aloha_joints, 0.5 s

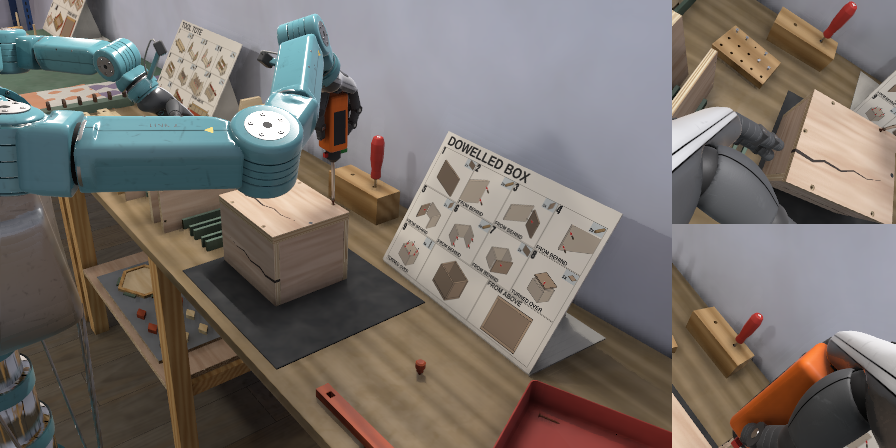R joints 85 37 -66 84 60 -74 37, 616 -196 306, 4 6 -100, 99 13 5, 33, tips 27 22 124, 20 72 125, 4 68 124. L joints 81 45 -82 115 72 -52 127, 458 28 255, -10 -89 -44, -71 -24 66, 96, tips 15 12 123, 21 -106 124, 4 -106 125. Torso joints 401. Base. Camera -186 -1031 739, 61 63 -48, 72 -69 1
[1.406, 0.783, -1.430, 2.010, 1.260, -0.906, 2.216, 1.00, 0.015, 0.012, 0.123, 0.021, -0.106, 0.124, 0.004, -0.106, 0.125, 1.490, 0.647, -1.158, 1.462, 1.049, -1.286, 0.649, 0.35, 0.027, 0.022, 0.124, 0.020, 0.072, 0.125, 0.004, 0.068, 0.124, 0.401, 0.000, 0.000, 0.000]

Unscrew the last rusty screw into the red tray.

[1.408, 0.776, -1.430, 1.997, 1.268, -0.906, 2.208, 1.00, 0.016, 0.012, 0.124, 0.021, -0.106, 0.124, 0.004, -0.107, 0.125, 1.464, 0.647, -1.171, 1.449, 1.045, -1.266, 0.638, 0.19, 0.021, 0.058, 0.111, 0.020, 0.047, 0.117, 0.005, 0.061, 0.122, 0.400, 0.000, 0.000, 0.000]
